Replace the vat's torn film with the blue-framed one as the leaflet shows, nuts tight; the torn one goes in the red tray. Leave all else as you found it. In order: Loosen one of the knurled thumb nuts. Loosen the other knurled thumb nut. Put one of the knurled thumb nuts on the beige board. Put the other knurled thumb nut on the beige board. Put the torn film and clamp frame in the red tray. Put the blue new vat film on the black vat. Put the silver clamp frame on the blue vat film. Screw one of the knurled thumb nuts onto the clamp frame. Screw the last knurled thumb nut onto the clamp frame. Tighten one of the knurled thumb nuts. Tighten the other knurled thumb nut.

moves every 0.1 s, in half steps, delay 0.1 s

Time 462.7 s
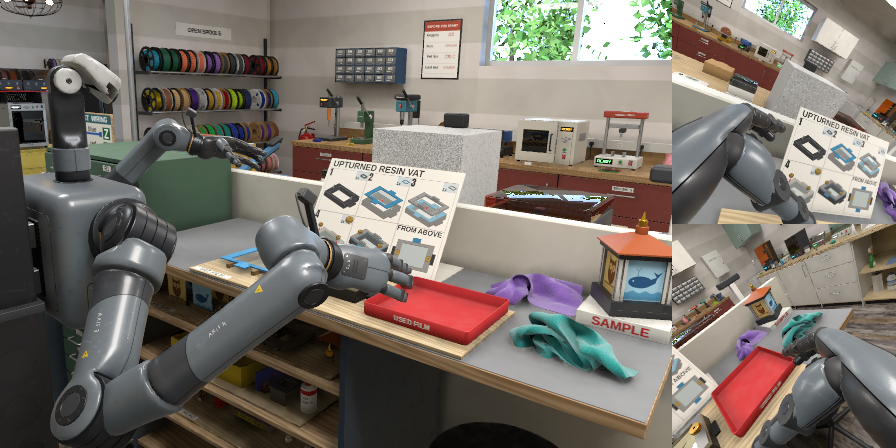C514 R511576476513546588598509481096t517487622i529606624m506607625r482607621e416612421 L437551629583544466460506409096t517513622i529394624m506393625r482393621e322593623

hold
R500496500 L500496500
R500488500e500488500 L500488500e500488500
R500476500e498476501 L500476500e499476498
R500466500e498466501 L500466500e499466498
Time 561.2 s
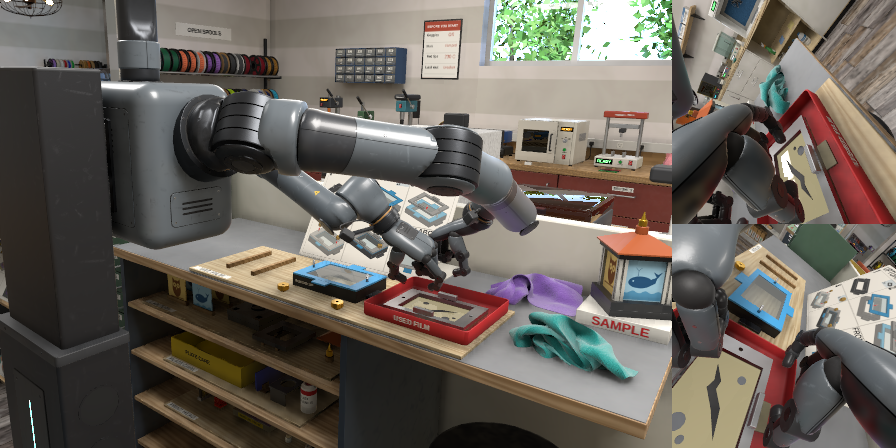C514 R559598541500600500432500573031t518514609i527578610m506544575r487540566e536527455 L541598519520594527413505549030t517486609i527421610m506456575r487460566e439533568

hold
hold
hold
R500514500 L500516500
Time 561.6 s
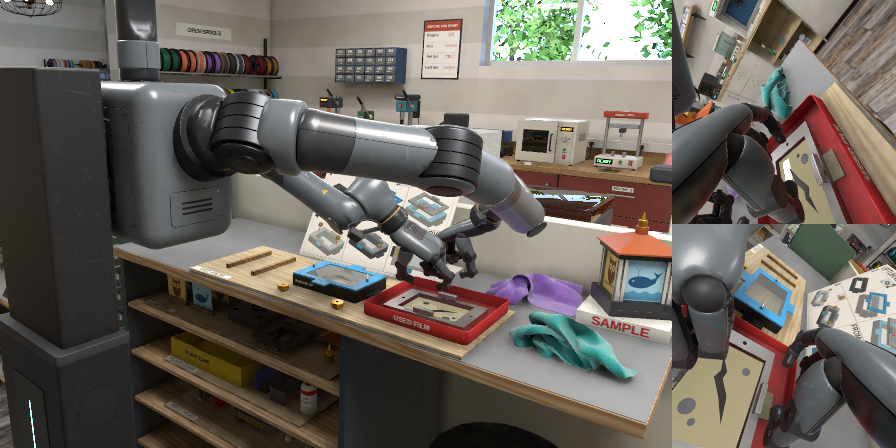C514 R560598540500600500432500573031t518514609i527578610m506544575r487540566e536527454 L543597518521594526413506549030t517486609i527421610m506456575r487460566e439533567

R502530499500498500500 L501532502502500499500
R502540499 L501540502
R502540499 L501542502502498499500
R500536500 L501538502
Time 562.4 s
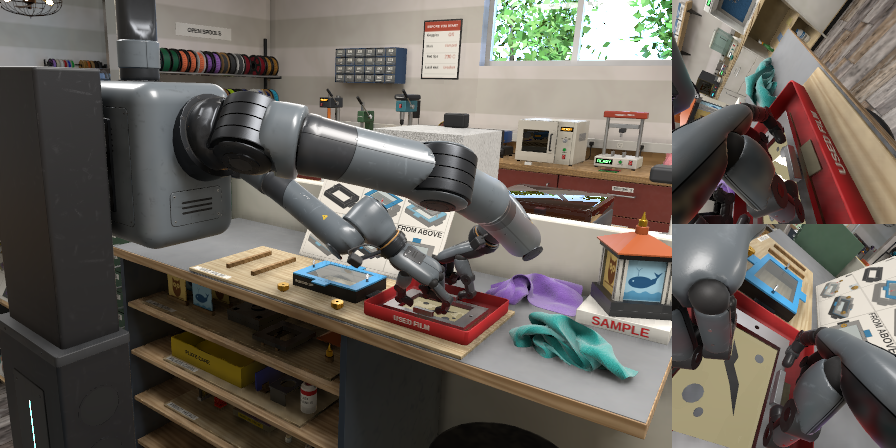C514 R560610540500600500431500572031t518514609i527578610m506544575r487540566e535533458 L543610519521594528413505548030t517486609i527421610m506456575r487460566e439540563

R500504500 L500504500
hold
hold
Rt500502498i500497499 Lt500498499i500503499
Rt500508498i499492499 Lt500492499i499508499
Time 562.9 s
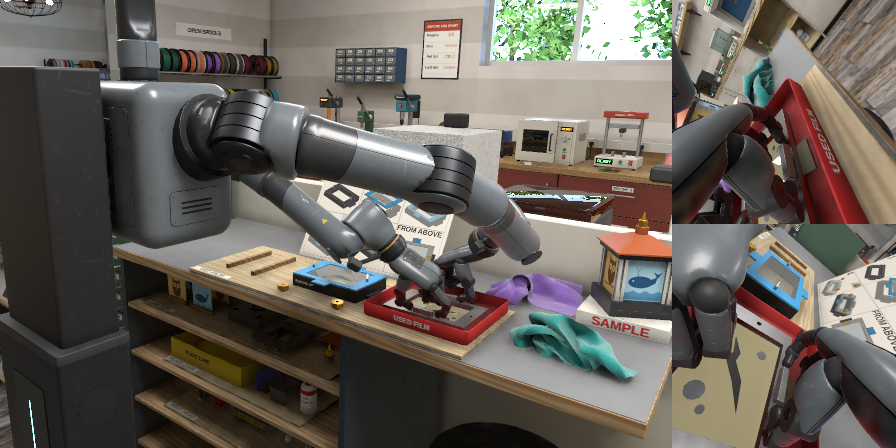C514 R560612540500600500431500572030t518514609i527578610m506544575r487540566e534534458 L543612519521594527413505548030t517486609i527421610m506456575r487460566e439541563

Rt500511499i499489499 Lt500489499i499511499
Rt500502499i500498499 Lt500498499i500502499
Rt501505499i500495498m500500497r500500498 Lt501495498i500505497m500500497r500500498
Rt501510497i499490495r500500497 Lt501490497i499509495r500500497
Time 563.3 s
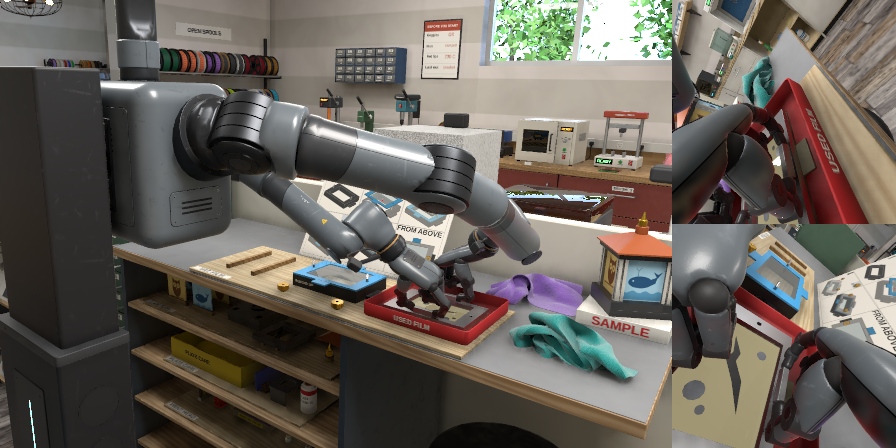C514 R560612540500600500431500573024t517518608i526574609m506544574r487541566e534534458 L543612519521594527412505548024t517482608i526426609m506456574r487460566e439541563

Rt501511498m500500497 Lt501488497i499511496m500500497
Rt501513497i499488496m500500497r500500497 Lt501487497i499512496m500500497r500500497
Rm500500497r500500497 Lm500500497r500500497
Rm500500497 Lm500500497
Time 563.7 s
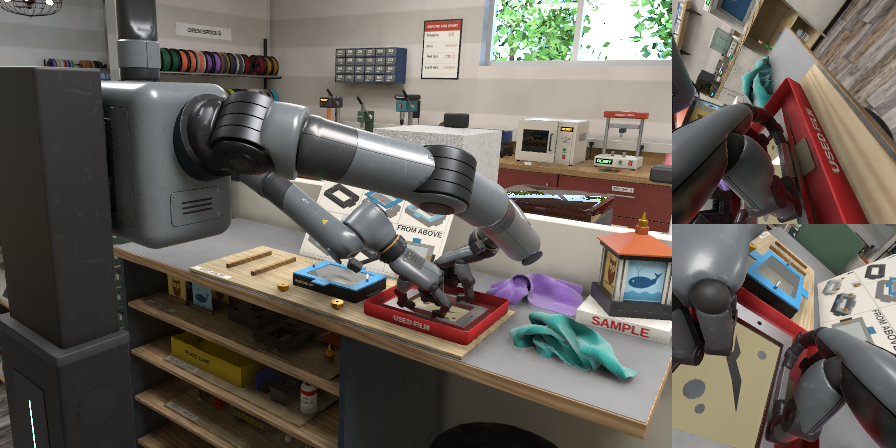C514 R560612540500600500431500573023t517519607i526574608m506544570r487541563e534534458 L543612519521594527412505548023t517481607i526427608m506456571r487460562e439541563

Rm500500497r500500497 Lm500500497r500500497
L499496498
R500486500m500500497r500501497 L499486498m500500497r500499497
R500472500 L500474500
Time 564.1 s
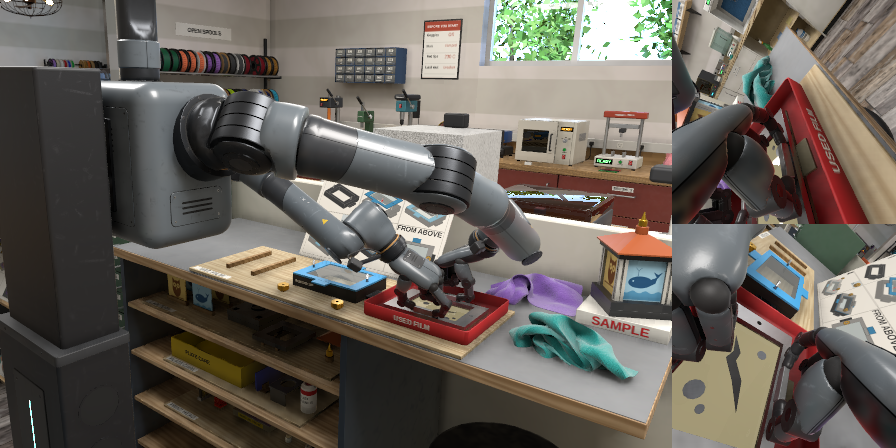C514 R560611540500600500431500573023t517520607i526574609m506544567r487541559e535534458 L543611519521594527412505548022t517480607i526426608m506456567r487459559e439541563

R498464501 L498466501m500500497
R497458502m500501498r500501499 L497460502m500499498r500499499
R492448507 L491448505
R482444513 L482442513
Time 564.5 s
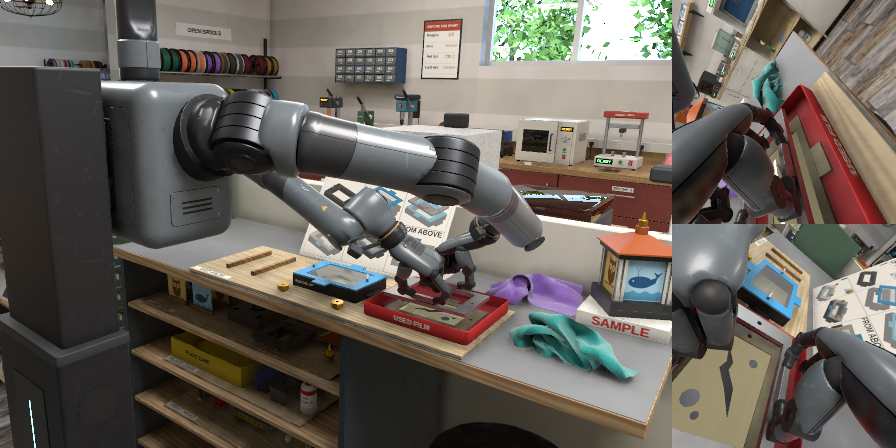C514 R560602540500600500431500573023t517520607i526574609m506545564r487542557e535529455 L542602519521594527412506548023t516480607i526426608m506455564r487458557e438536566

R458458531 L458460531
R434478546 L434480546e454484565
R421492556e501490522 L421494556e439488571
R421496559 L421498559e432490566
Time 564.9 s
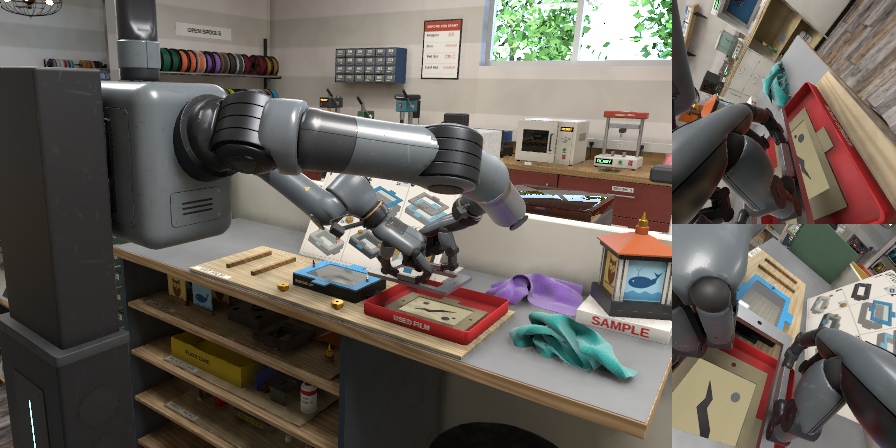C514 R550597547500600500431500573023t517520607i526574609m506545564r487542557e536526456 L532596527521594528413506548023t517480607i526426609m506455564r487458557e432532576

R420498557 L421500559e429488561
R419500555 L420502557
R420498554 L420502557
R420496557 L421500559
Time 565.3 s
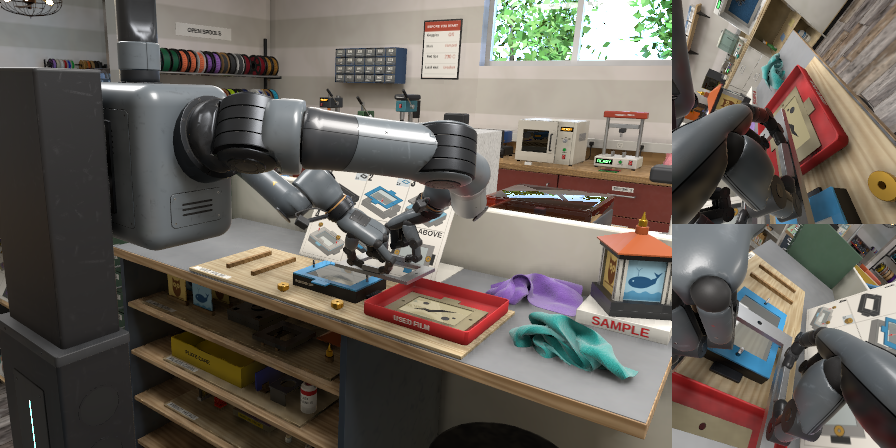C514 R530597562500600500431500573023t517520607i526574609m506545564r487542557e536526465 L513596541521594528412506548023t517480607i526426608m506455564r487458557e411530593

R420498557498500501500 L421500559
R424500552 L423500555
R435502544 L434504546e425480522
R450506533 L449508536
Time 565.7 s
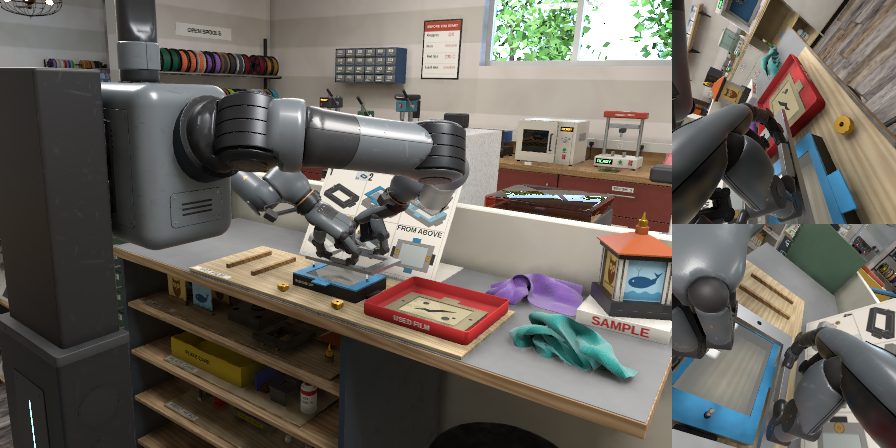C514 R515597573500600499431501573023t517520607i526574609m506545564r487542557e534526473 L498596552522594528413506548023t517480607i526426608m506455564r487458557e397529598

R470512520 L471516521
R486520508 L488524511
R497516502 L498518504
hold
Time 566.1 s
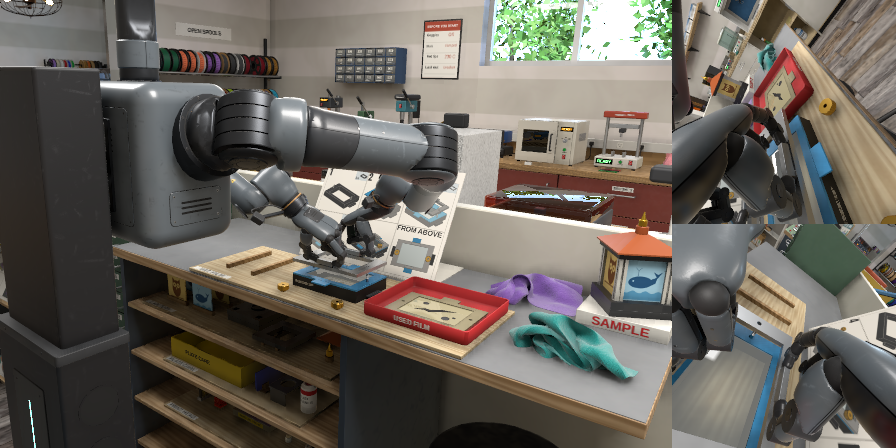C514 R509600577500600499432501573023t516520607i526574609m506545564r487542557e533528479 L492599556521594528412506548023t517480607i526426608m506455564r487458557e388528600

hold
L498498501
L498498501500502500500
R499500498503500501500 L498502501
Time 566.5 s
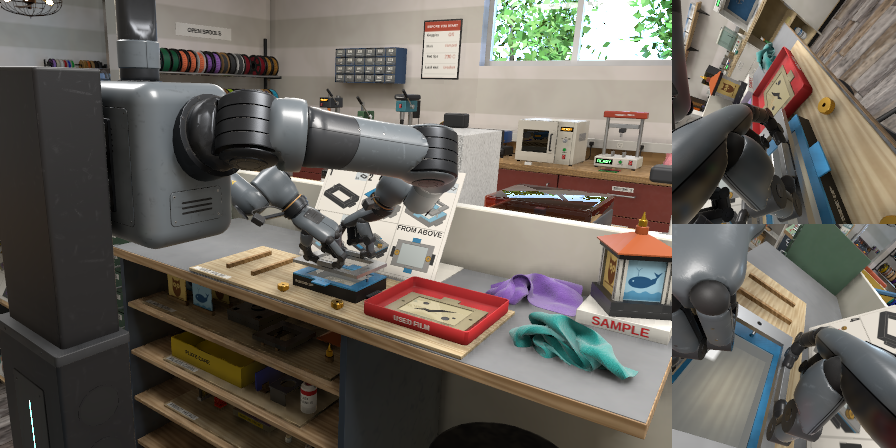C514 R510600577500600499432500573023t516520607i526574609m506545564r487542557e533528479 L492600556521594528413505548023t517480607i526426608m506455564r487458557e388529600

R501502497 L500504500501502502500
R501504497 L500506500
R499506498 L500506500
R497508499 L498508501
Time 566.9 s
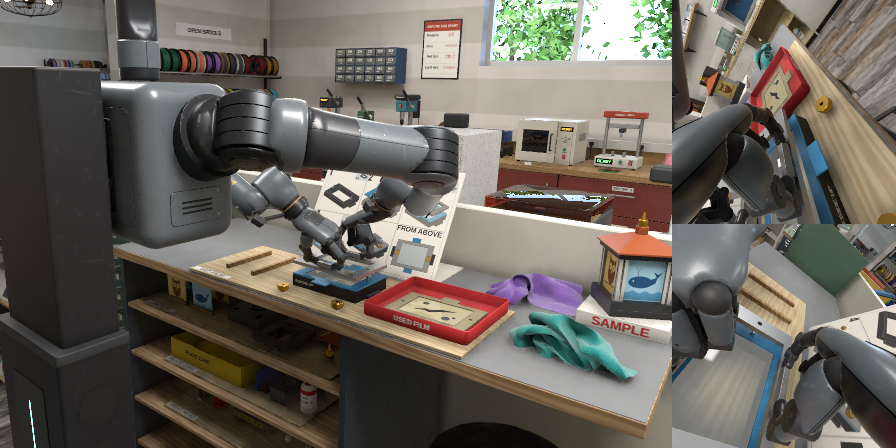C514 R510601577499600501432499573023t517520607i526574609m506545564r487542557e533529478 L492601556521594528413505549023t517480607i526426608m506455564r487458557e389529600

R498510501 L498510501
R499510498 L500510500
R499510498 L500510500
R499508498 L500510500
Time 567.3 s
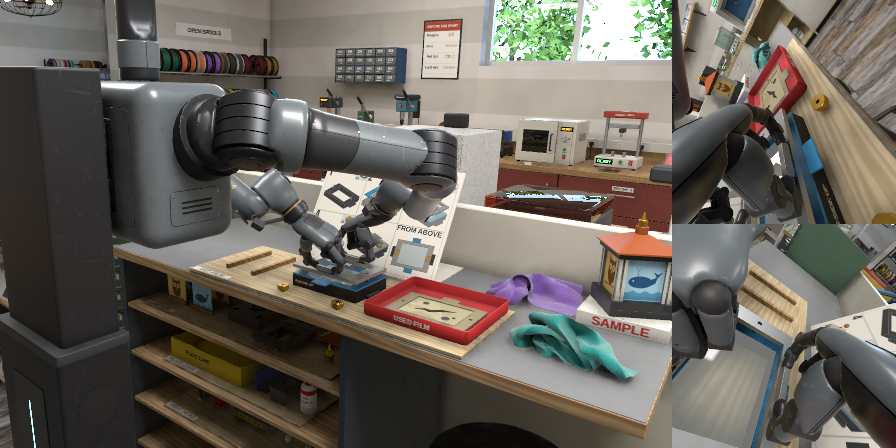C514 R510603577499600500432499573023t517520607i526574609m506545564r487542557e532530479 L492603556521594528413505549023t517480607i526426608m506455564r487458557e389530599

R499508498 L500508500
R499510498 L500508500
R497510499t503512497r500501499 L500508500
L500506500
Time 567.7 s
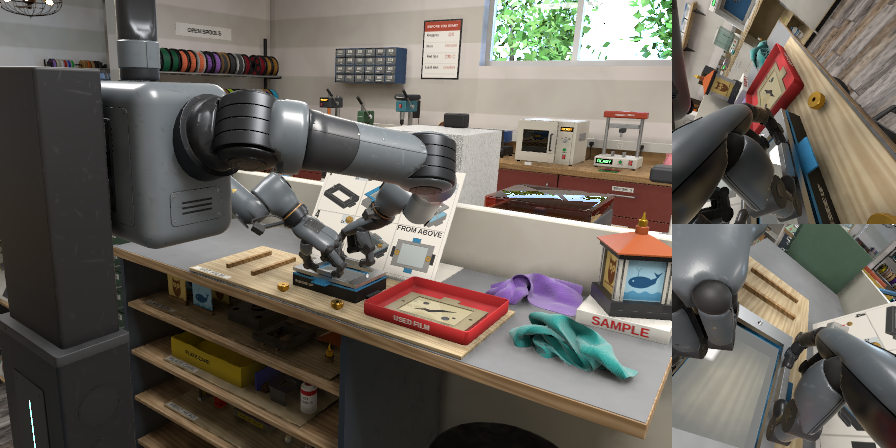C514 R510606577499600500432499573023t517520607i526574609m506545564r486543557e532532479 L492605556521594528413504549023t517480607i526426608m506455564r487458557e389533599

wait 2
R499500498t502509498i499490497 Lt501491498i499509497r500499500
Rt501503499i500497499 Lt501497499i500503499r500499500
Rt500499500i500501500 Lt500501500i500499500r500501500
Rt500499500i500501500 Lt500501500i500499500r500501500
Rt500498500i500501500 Lt499502500i500499500
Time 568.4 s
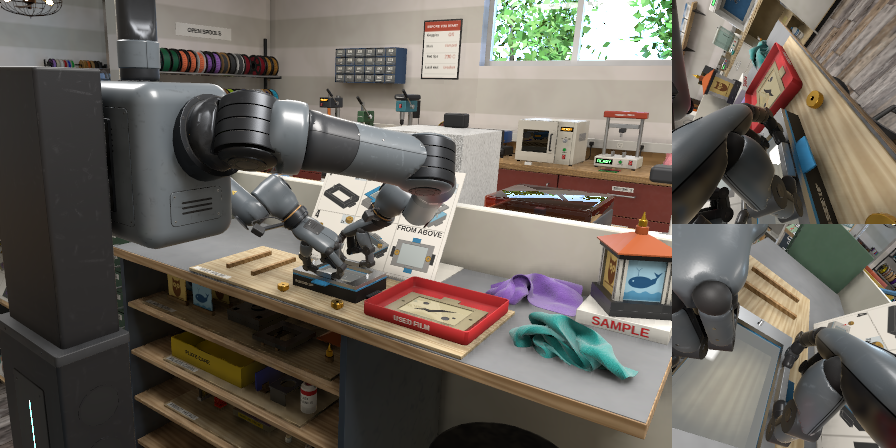C514 R509606577499600500432499573025t517519608i527576609m506545564r486543556e532532479 L492606556521594528413505549025t517482608i527425609m506455564r487458557e389533599

Rt500497500i500502500 Lt499502500i500498500
Rt500496501i500503501 Lt499503501i500497501
Lt500503501
Rm500499505r500498504 L499500498m500501504r500501504
Rm500498507r500497506 Lm500501505
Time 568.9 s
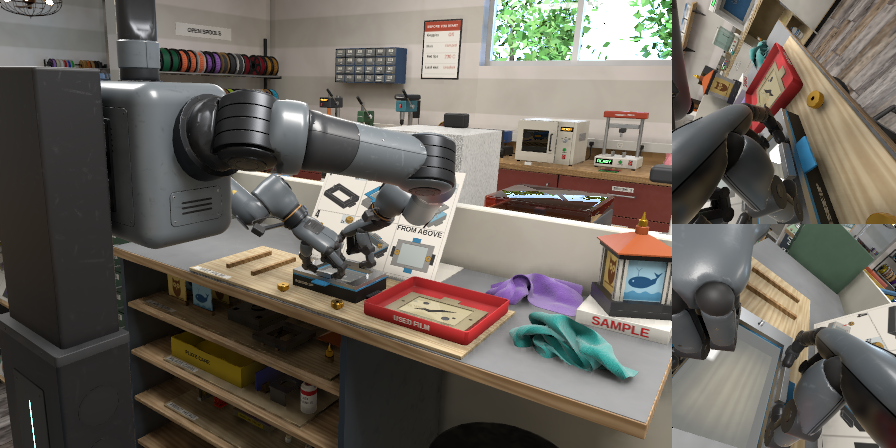C514 R509606577499600500431499573030t517515608i527578610m506545564r486543556e532532479 L492606556521594528413505549029t516485608i527422609m506455564r487458557e389533599

R500496500m500499507r500498507
R501480497t501500500m500500506r500499506 L500490500
R503464494500498500500m500501504r500500504 L497480499
R504466486502480499500r500500503 L490470499500498500500m500500502r500500503
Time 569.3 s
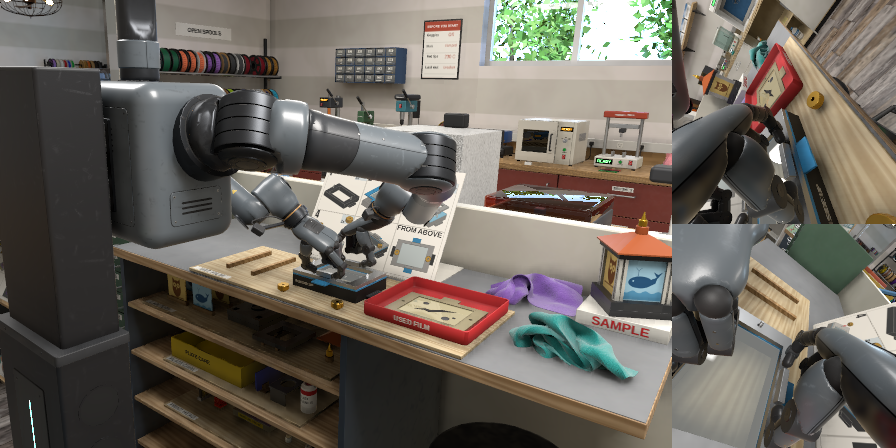C514 R509605577499600500432499573030t517514609i527579610m506543572r487540564e532531479 L492605556521594528413505549030t517486609i527422610m506456569r487459561e389532599

R504476479502460499500 L481466499497496502500m500500504r500501504
R508486473500440500500m500500501 L471470502490494506500m500500505r500500504
R510488469500424500500 L463476503484490509500r500500503
R510488465500416500500 L456478504484488512500m500500502e466462505
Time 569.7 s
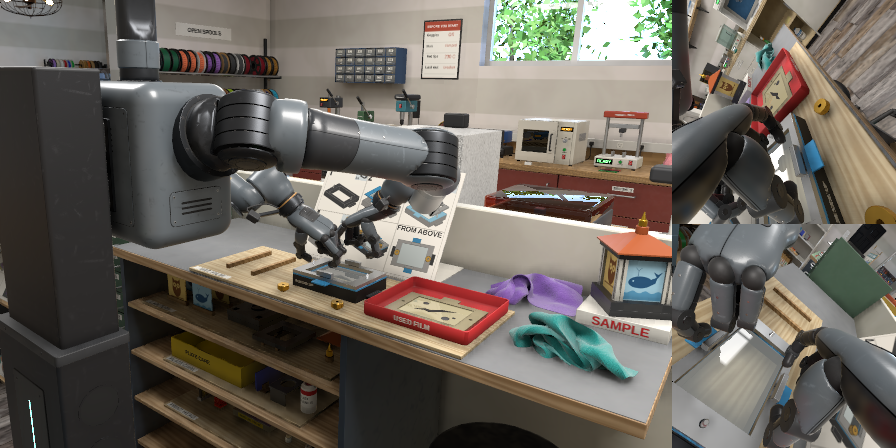C514 R511599571500600501410500544031t517514609i527579610m506544574r487540567e532530481 L487598556517596524411505546030t517486609i527421610m506457573r487460565e383525601

R510488460500414500500 L452478504482488513500e465456504
R510488457500416500500 L448478502481488511500m500500501
R512488456499414498500 L448478502481488511500
R509490458499414498500 L454480501483488510500
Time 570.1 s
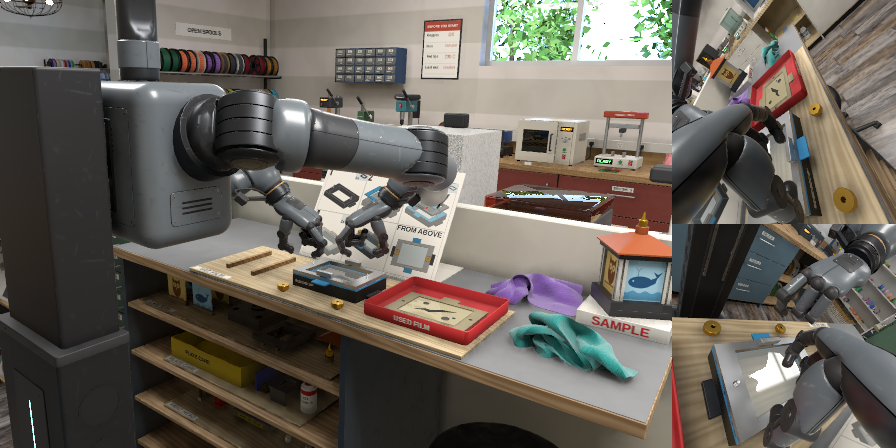C514 R513596563499600501401500490031t517514609i527579610m506544575r487540567e530529487 L477594557509599513407503538030t517486609i527421610m506457574r487460566e376519601

R505490460499414498500 L460484502485490511500
R501494461499414498500 L470488503489494509500
R494496462499414498500 L480490502493496504500
R487498461499414498500 L490494499497496502500
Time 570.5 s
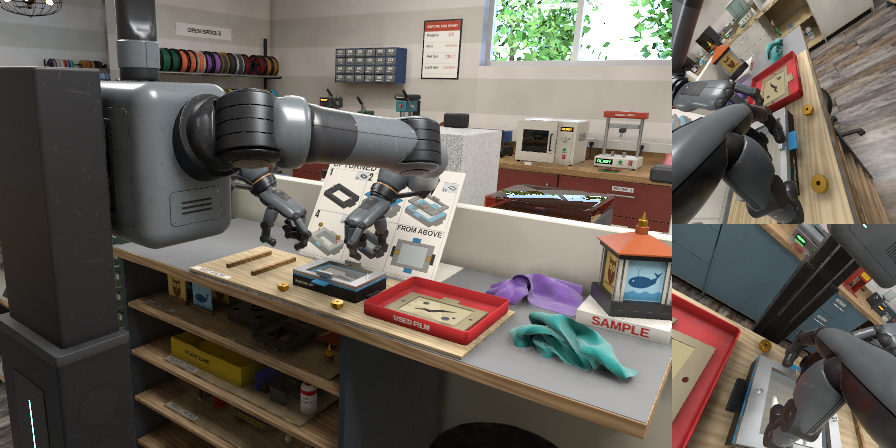C514 R515594553500600501433501425031t517514609i527579610m506544575r487540567e528524493 L468590557501600501405501530030t517486609i527421610m506457575r487460566e367512600

R481502462499416498500
R476504465500414500500e498468505
R473504465500414500500
R473504465499414498500
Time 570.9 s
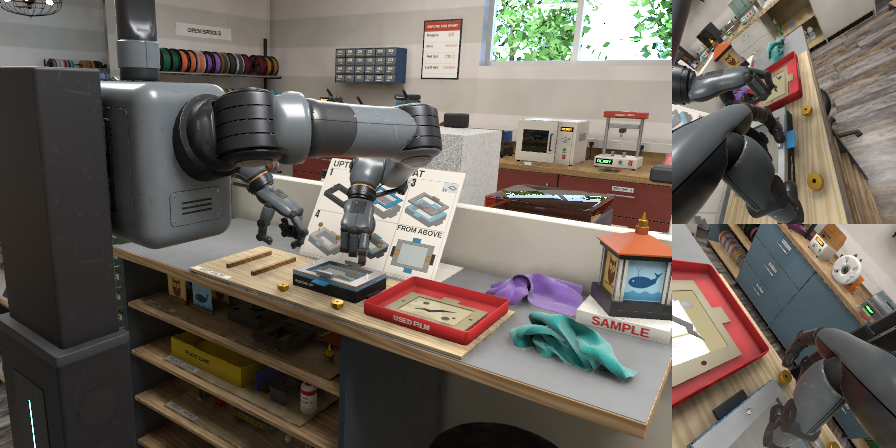C514 R511595547500600501484501401031t517514609i527579610m506544575r487540567e528519493 L467589556501600500404500529030t517486609i527421610m506457575r487460566e366512600

R471506466499416498500
R471504466500416500500 L500500500
R473504465500418500500
R475504468500424500500
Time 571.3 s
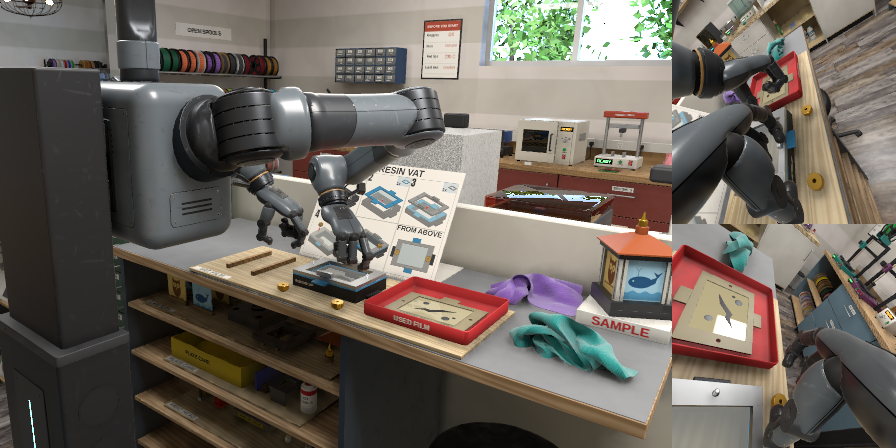C514 R505596539500600501548501412031t517514609i527579610m506544575r487540567e528513492 L467589557501600500404500529030t517486609i527421610m506456575r487460566e366512600

R477504472500432500500
R484502479500448500500
R488502486500464500500
hold
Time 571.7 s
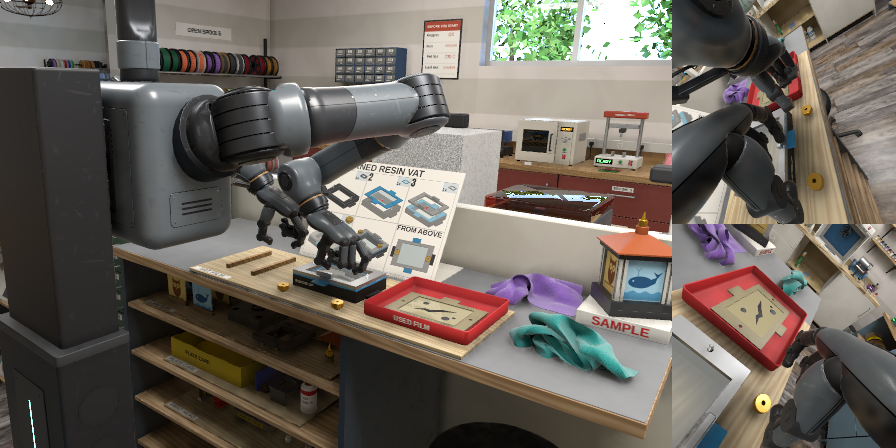C514 R500597533500600501585500448031t517514609i527579610m506544575r487540567e529508490 L467589556501600500404500529030t517486609i527421610m506456575r487460566e367512600

R499500498500496500500
hold
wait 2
L503498501
L508496507501496497500e503494501
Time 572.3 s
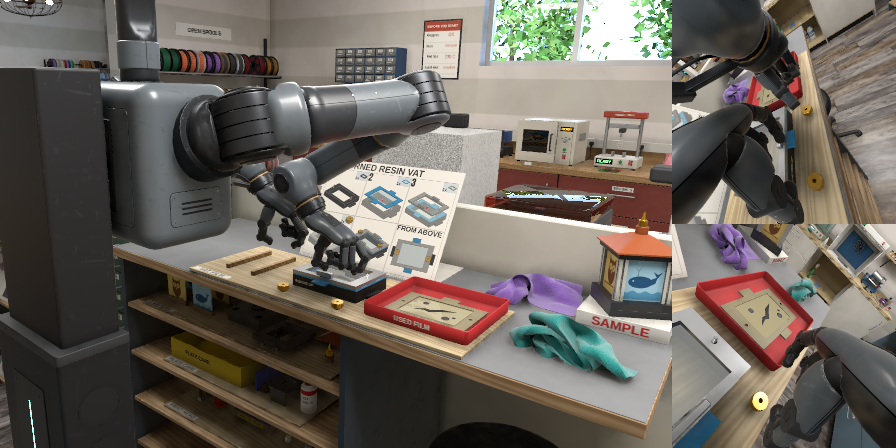C514 R499597533500600501589500454031t517514609i527579610m506544575r487540567e529508489 L467589556501600500404500529030t517486609i527421610m506456575r487460566e367512600

L514494513501492493500e506486499
L520492519501488490500e504484500
L523490524500484488500e502488499
L524486523498484485500e503484498
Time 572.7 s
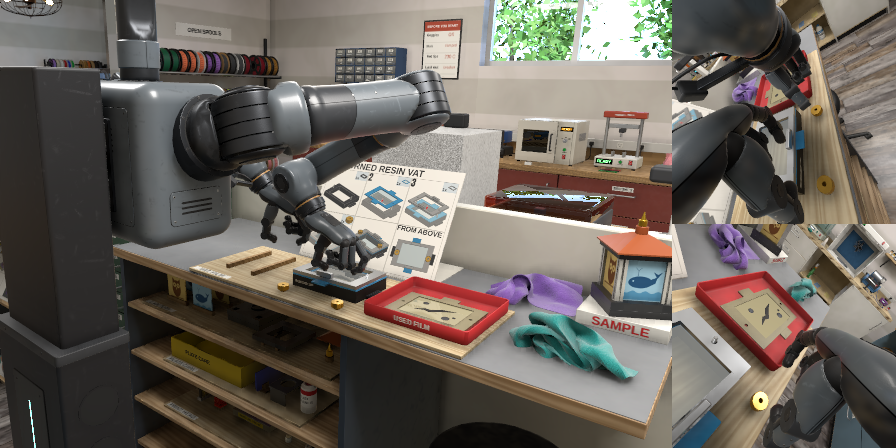C514 R499597533500600501589500454031t517514609i527579610m506544575r487540567e529508490 L471588560506600501403506522030t517486609i527421610m506456575r487460566e368509600

L524484518497486483500e508476498
L524486510496490484500e511478499
L520490495495496487500e520476498
L517496481494504490500e533468497
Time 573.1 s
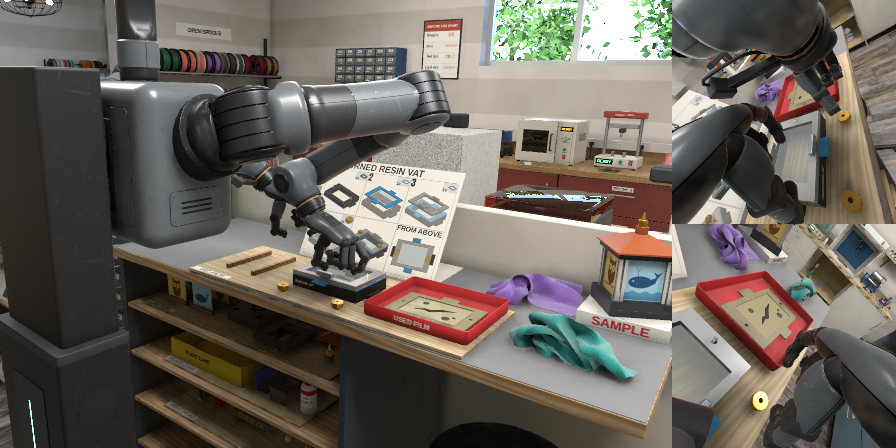C514 R499597533500600501589500454031t517514609i527579610m506544575r487540567e529508490 L476585563516599500402516513030t517486609i527421610m506456575r487460566e369505600

L510506469494512494500e542466497
L498518464497516502500e547464494
L487526468499518510500e550460490
L476532479500516516500e548460487
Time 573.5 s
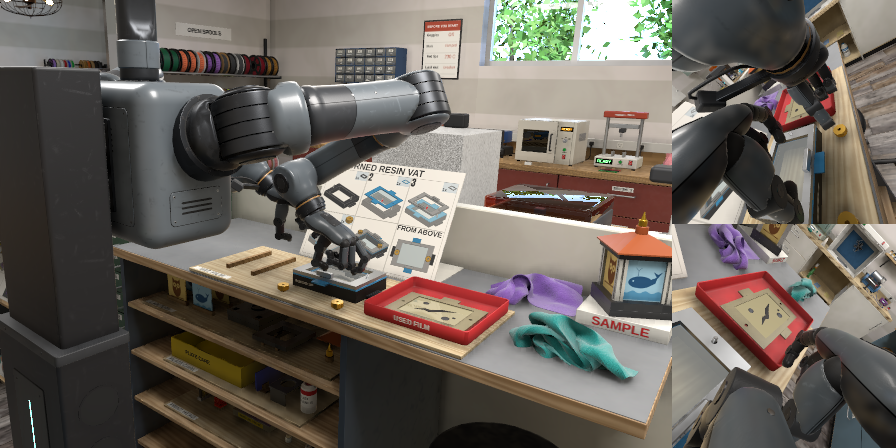C514 R499597533500600501589500454031t517514609i527579610m506544575r487540567e529508490 L477587556519598495404519521030t517486609i527421610m506456575r487460566e380496598

L468534493503514517500e542462485
L465532504505510518500
L467528512508508518500
L475520512506506515500
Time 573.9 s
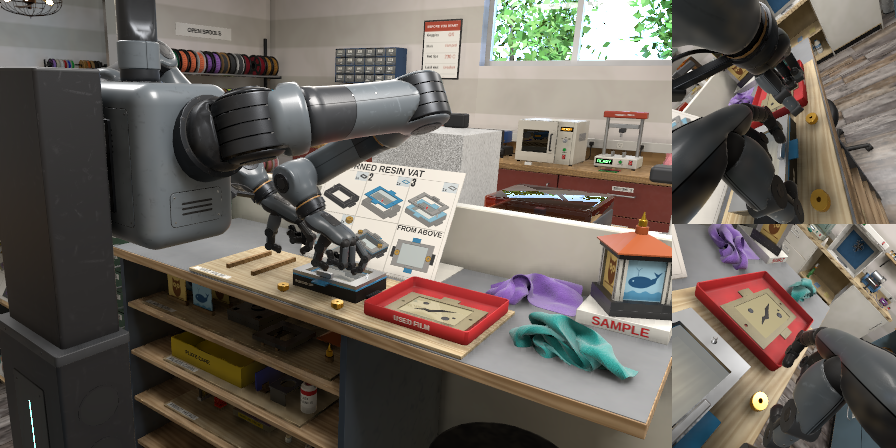C514 R499597533500600501589500454031t517514609i527579610m506544575r487540567e529508490 L470595555506600497405506531030t517486609i527421610m506456575r487460566e388489595

L484512509505502509500
L493506504
hold
hold
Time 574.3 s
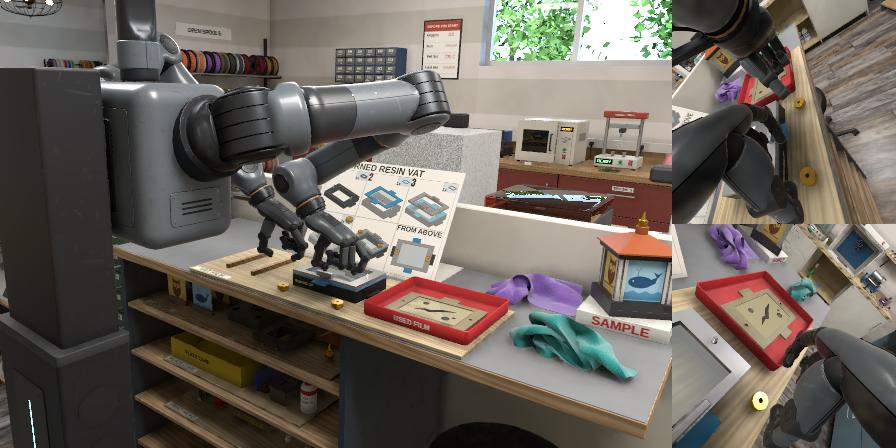C514 R499597533500600501589500454031t517514609i527579610m506544575r487540567e529508490 L467597557500600500405500532030t517486609i527421610m506456575r487460566e389487594

hold
Rt500499501i500501502m500500501
Rt500495508i500508510m500502514
Rt499486514i501518514m500517537
Rt500479512i502523510m500541546
Rt500479505i502517503m500553533
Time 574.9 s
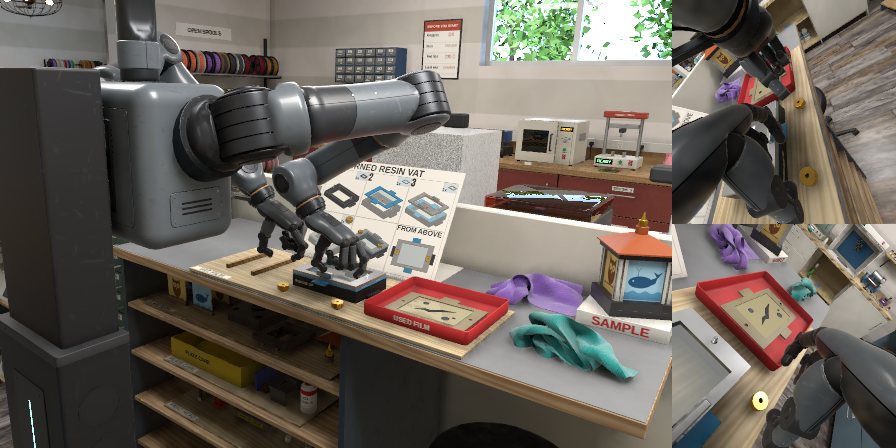C514 R499597533500600501589500454043t517508617i528589621m506546592r487540567e529508490 L467597557500600500405500532030t517486609i527421610m506456575r487460566e389487594

Rm500545513
Rm500527501
hold
hold
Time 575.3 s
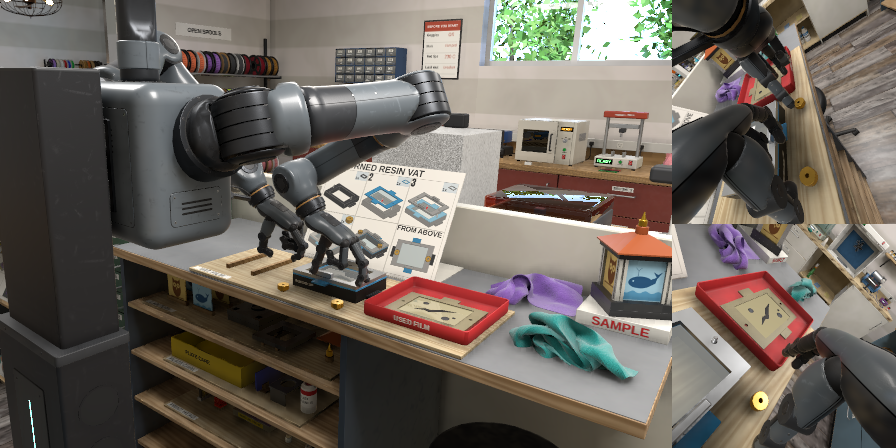C514 R499597533500600501589500454096t517488622i529606624m506605625r487540567e529508490 L467597557500600500405500532030t517486609i527421610m506456575r487460566e389487594

Lt500501501i500499502m500500501
Lt500505508i500492510m500498513
Lt500514513i501482514m500482536
Lt500521512i502477510m500459546
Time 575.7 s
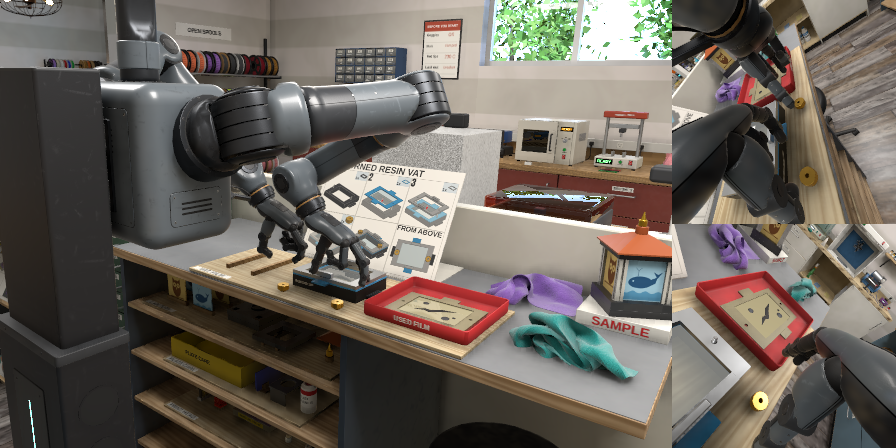C514 R499597533500600501589500454096t517487622i529606624m506607625r487540567e529508490 L467597557500600500405500532037t517489614i527415617m506456584r487460566e389487594

Lt500521505i502482503m500447533
Lm500457513
Li500498500m500473501
hold
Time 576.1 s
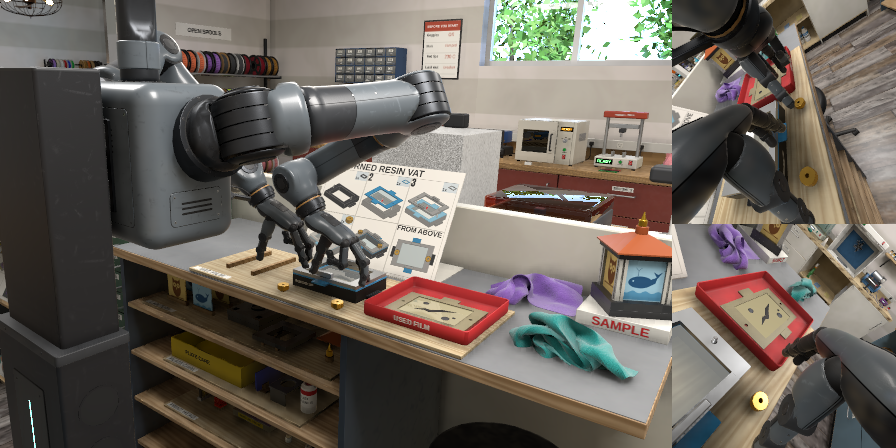C514 R499597533500600501589500454096t517487622i529606624m506607625r487540567e529508490 L467597557500600500405500532096t516512622i529393623m506401625r487460566e389487594

hold
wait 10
R499502498t500502501i500498501m500498500 L498502501t500491502i499506501m500503500
R499506498t500507502i499493501m500492500 L498506501t500486502i499512501m500508500
R498510501t500511502i499489501m500488500 L500510500t500483501i499515501m500513500
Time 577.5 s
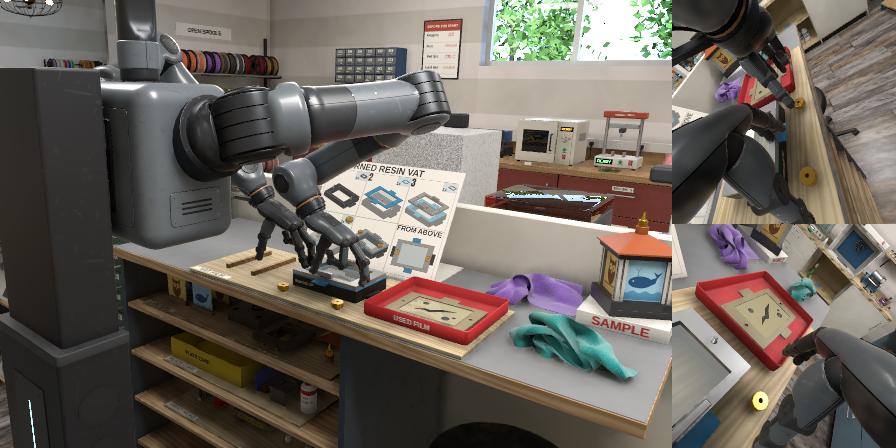C514 R499597532500600501589500454096t517488622i529606624m506607625r487540567e529508490 L467597557500600500405500532096t516511622i529396624m506394624r487460566e389487594

R498512501498500501500t500513501i499488500m500488500 L499512498t500487500i499512500m500513500
R500514500i499489500m500488500 L499512498t500489500i499512500m500512500
R500514500i499488500m500488500 L500514500t500491500i499512500m500512500
R498516501i499488500m500488500 L498516501498500501500t500490500i499510500m500512500
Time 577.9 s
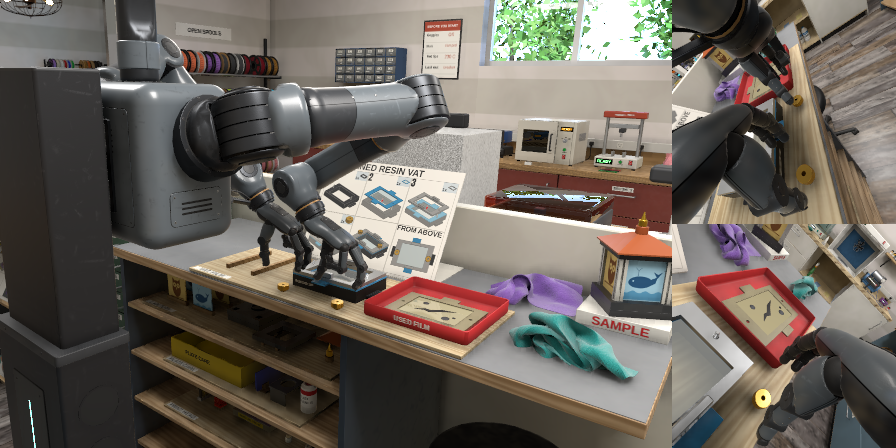C514 R499599533500600500589500454074t517501625i528591625m506592625r487540567e529509490 L467600557500600500405500532065t517492623i527413625m506409624r487460566e390489595

R497518499t500503498i499489500m500488500 L497518499t500494500i500505500m500511500
R499520498499500498500t500508499i500495500m500495500 L498520501i500503500m500505500
R500520500t500511500i500497500m500496500 L500522500t500501500m500501500
R500520500t500502500m500499500 L499522498t501493499i500505499m500502499r500500499
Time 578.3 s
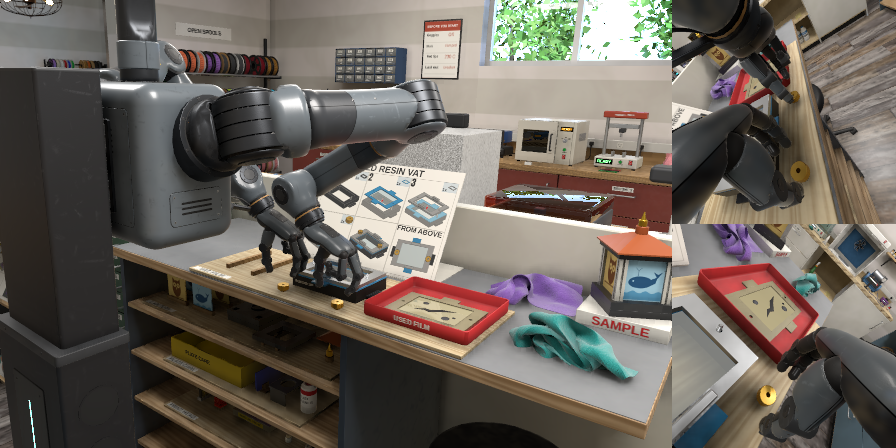C514 R499603533500600500589500454055t517507624i526578625m506578625r487540567e528512492 L466604557500600499405500532045t517484624i526422625m506422624r487460566e391493596

R500520500t500504500i500496499m500495499r500500499 L499520498t500499500i500501500m500501500r500500501
R500518500t500501500i500499500m500499500r500499500 L500518500t501491499i500504499m500505499r500500499
R500516500t500505500r500500501 L500516500t500502501i500498501m500500501r500500501
R500514500i500499500m500499500r500500501 L500514500t500503500i500498500
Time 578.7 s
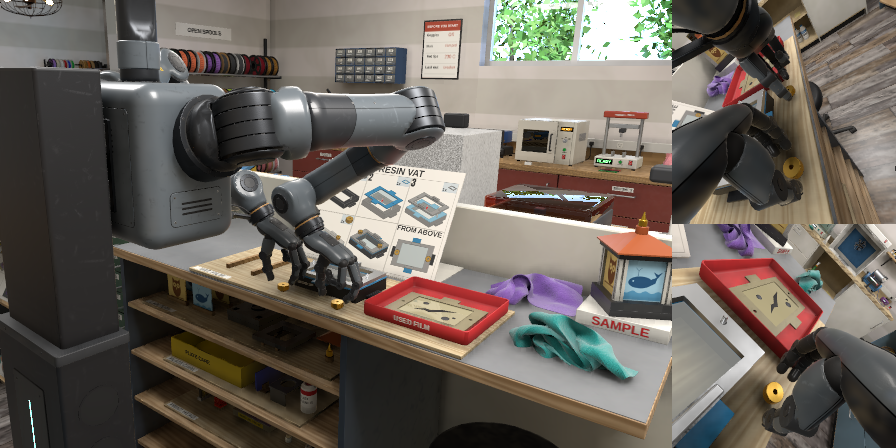C514 R499608533500600500589499454046t517513624i526575624m506575624r487540566e528515494 L466609557500600499405500532036t517478623i526426624m506425624r487460566e392498597

R500512500t500512499i500495500m500495499r500501498 L500512500
R499510498t500502500i500501500m500500499r500500499 L500510500i500499500
R499510498m500502500 L500510500
R500508500r500500501 L500508500
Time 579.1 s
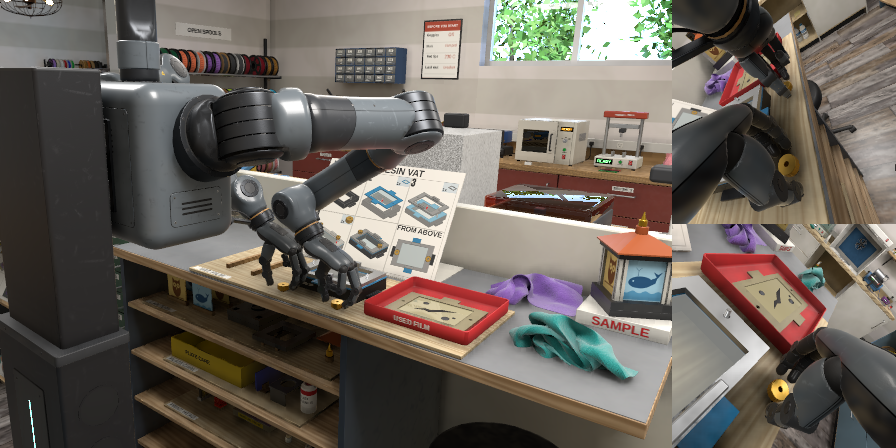C514 R499611533500600500589499454036t517521623i526573625m506573624r487541566e527516494 L467611557500600499405500532043t517483623i526424624m506423625r487460567e393500598

R500506500r500500501 L499506498
hold
hold
hold
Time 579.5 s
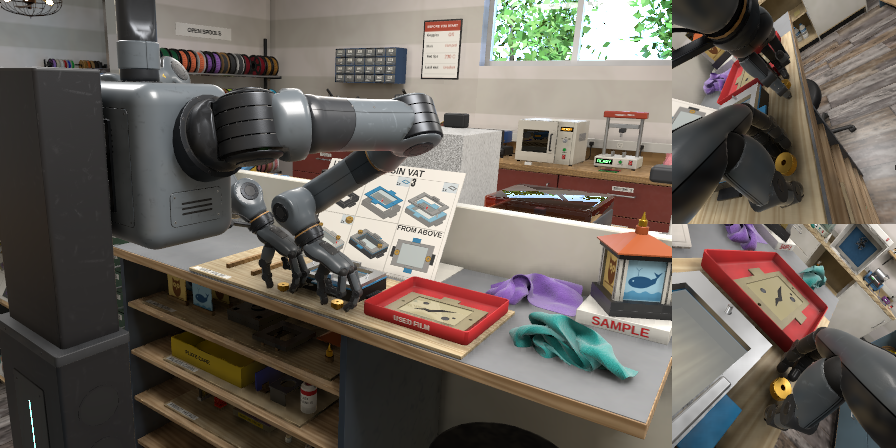C514 R499612533500600500589499454042t517517624i526576625m506576624r487540567e527517494 L466612557500600499405500532043t517483623i526423625m506423625r487460567e393501598

Rt500506500i499494500m500495500 Lt500495500i499506500m500506500
Rt500512500i499489500m500489500 Lt500489500i499511500m500512500
Rt500512500i499488500m500489500 Lt500488500i499512500m500513500
Rt500505500i500495500m500495500 Lt500490500i499506500m500506500
Rt500503499i500498499r500500499 Lt500498500i499506499m500500499
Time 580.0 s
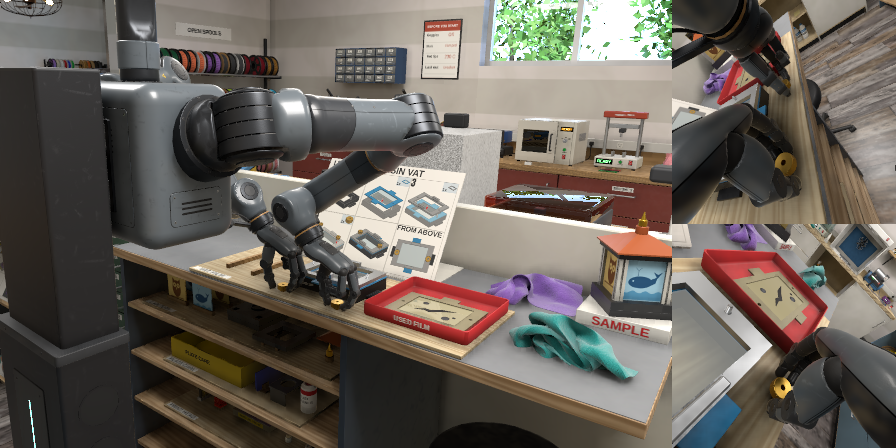C514 R499612533500600500589499454022t517528624i525566625m506565624r487540567e527517494 L466612557500600499405500532022t517473623i525434625m506435625r487460567e393501598

Rt500507498i500497499m500499499r500500497 Li500502500m500502499
Rt501511496i500495498m500497498 Lt500496498i500504499m500505498r500500498
Rt501510497r500500497 Lt501492498i500504499m500506499r500500497
Rt501510497i499492498m500495498r500500497 Lt501494498i500503499m500504499
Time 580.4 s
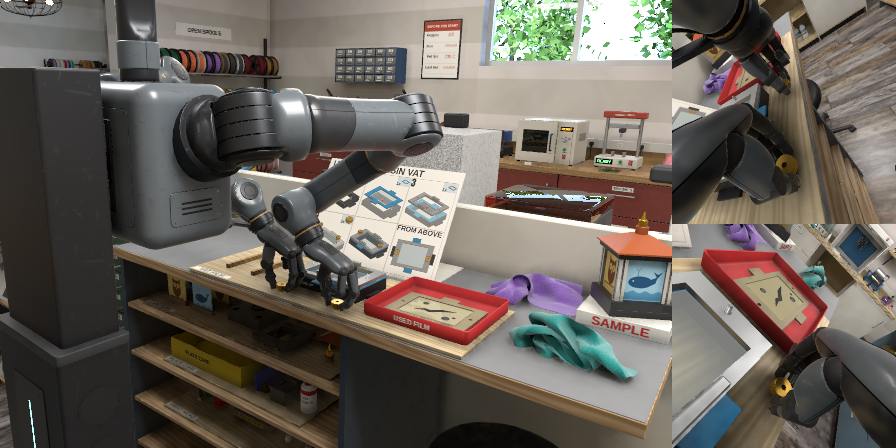C514 R499612533500600500589499454019t517530623i525566624m506565624r487540564e527517494 L466612557500600499405500532020t517473623i525436625m506436624r487460566e393501598

Rt501505499i499494499m500497500r500500497 Lt501493498i500503499r500500497
Rr500500497 Lr500500497
Rr500500497 Lt500491499i500505499m500505499r500500497
Lr500500497
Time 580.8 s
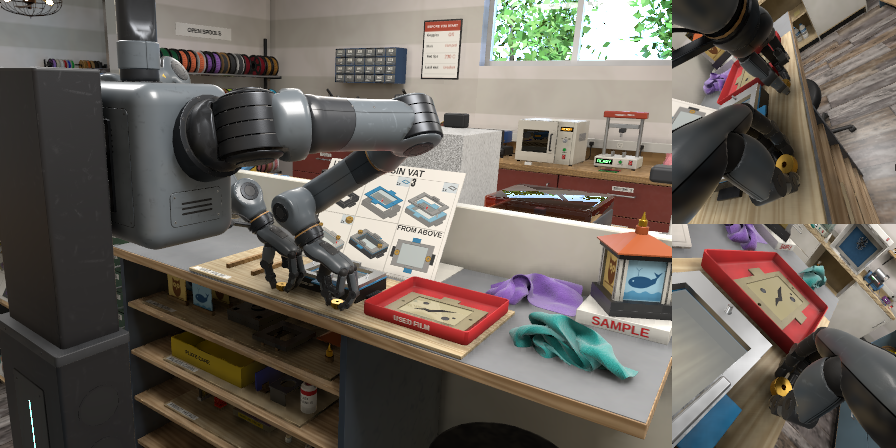C514 R499612533500600500589499454019t517530623i525566624m506564624r487540561e527517494 L466613557500600499405500532019t517472623i525436625m506436624r487459562e393501598

R500490500t501507499r500501498 L500490500t500491498m500505498r500500497
R500476500 L500476500t501490497
R500460500 L500460500m500505498r500499498
R500446500r500501499 L500448500501500502500i500505498r500499498
